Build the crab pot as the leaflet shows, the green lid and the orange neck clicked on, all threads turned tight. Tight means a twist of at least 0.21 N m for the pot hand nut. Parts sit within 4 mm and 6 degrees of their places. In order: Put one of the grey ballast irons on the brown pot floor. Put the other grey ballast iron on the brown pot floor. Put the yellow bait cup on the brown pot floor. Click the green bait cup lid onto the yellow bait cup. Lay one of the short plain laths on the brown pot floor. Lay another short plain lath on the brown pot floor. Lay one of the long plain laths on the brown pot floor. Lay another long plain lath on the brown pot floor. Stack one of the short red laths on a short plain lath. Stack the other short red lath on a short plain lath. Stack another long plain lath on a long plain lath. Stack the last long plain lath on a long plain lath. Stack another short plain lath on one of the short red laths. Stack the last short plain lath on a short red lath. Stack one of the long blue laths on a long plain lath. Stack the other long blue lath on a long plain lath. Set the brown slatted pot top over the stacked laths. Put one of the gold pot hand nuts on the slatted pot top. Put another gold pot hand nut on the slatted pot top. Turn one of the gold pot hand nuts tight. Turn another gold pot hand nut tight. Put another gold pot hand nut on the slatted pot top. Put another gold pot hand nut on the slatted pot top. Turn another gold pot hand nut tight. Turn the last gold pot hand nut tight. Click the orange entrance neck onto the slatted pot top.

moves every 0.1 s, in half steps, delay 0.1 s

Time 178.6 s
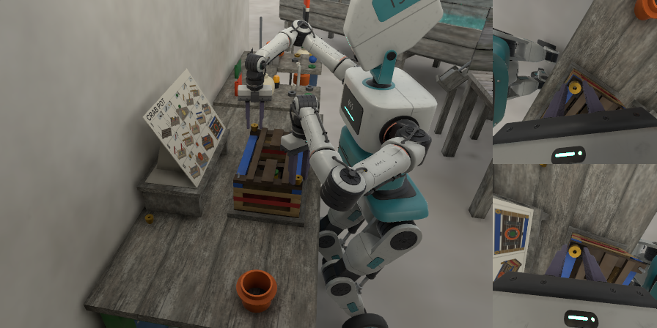C535 R508680571500600500600500500039e555602629 L542680483500600500416500446039e556629411

R499504502500410500500 L500502500500402500500
R499502502500400500500 L500502500500390500500
R500500500500398500500e497510503 L500502500500388500500e504484495
R500500500500398500500 L500500500500388500500
R500500500500398500500 L500498500500390500500
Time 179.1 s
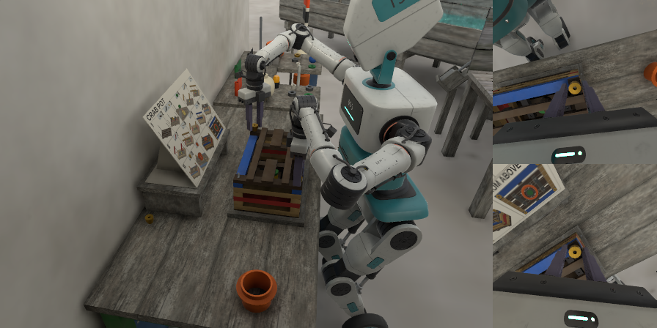C535 R508680571500600500558500582039e554606630 L542680483500600500504500400039e556626410

R500500500500396500500 L500500500500390500500
R500500500500396500500 L500500500500388500500e505482498
R500500500500398500500e499508502 L500500500500388500500
R500500500500398500500 L500500500500388500500
R500500500500398500500 L500500500500388500500
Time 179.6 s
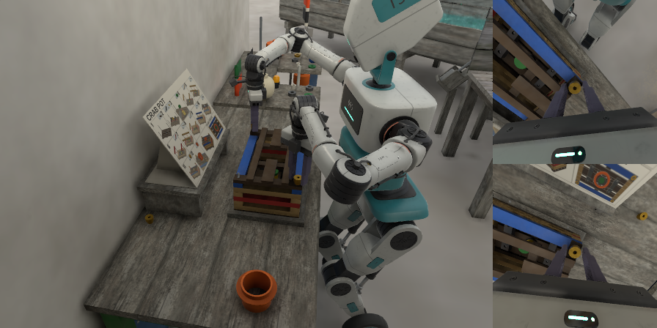C535 R508680571500600500464500593039e553610631 L542680483500600500589500455039e558622410

R500500500500398500500 L500500500500388500500
R500500500500396500500e499506502 L500498500500388500500
R500500500500396500500 L500500500500390500500
R500498500500398500500 L500500500500390500500e505482498
R500500500500398500500 L500500500500388500500
